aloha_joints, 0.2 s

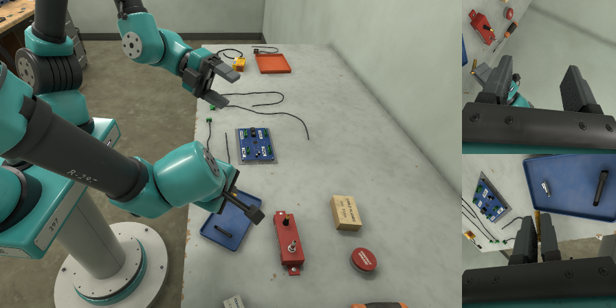R joints 0 34 126 -116 -10 -41, 590 -109 111, 27 47 -84, -33 -78 -54, 9. L joints -25 23 134 9 -42 74, 568 67 264, 86 -41 -30, 33 0 94, 62. Camera 623 -451 565, -6 71 -70, 100 10 2
[-0.431, 0.406, 2.339, 0.157, -0.740, 1.294, 0.66, -0.003, 0.593, 2.200, -2.021, -0.173, -0.721, 0.09]

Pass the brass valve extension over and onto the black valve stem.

[-0.376, 0.456, 2.375, -0.138, -0.832, 1.405, 0.62, 0.050, 0.595, 2.167, -2.059, -0.368, -0.767, 0.00]
